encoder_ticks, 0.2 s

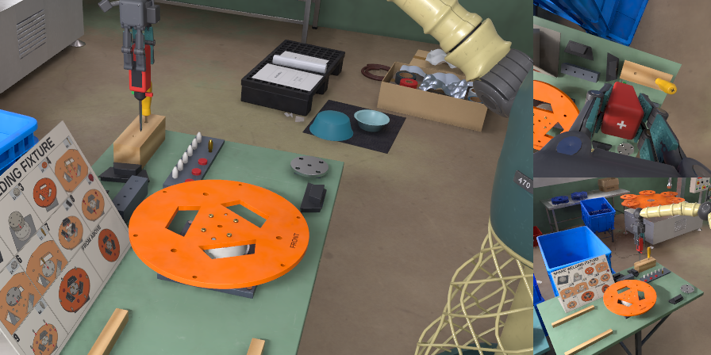R joints 139 42 13 63 -39 -79 30, 815 -657 297, -1 4 -100, -64 -77 -2, 42. Torso joints 579. Base. Camera 1308 813 911, -44 -74 -51, -88 46 9
3634,2527,2198,2763,1601,1145,2394,42,579,0,0,2048

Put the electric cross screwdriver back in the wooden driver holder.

3614,2539,2200,2725,1594,1138,2363,32,580,0,0,2048
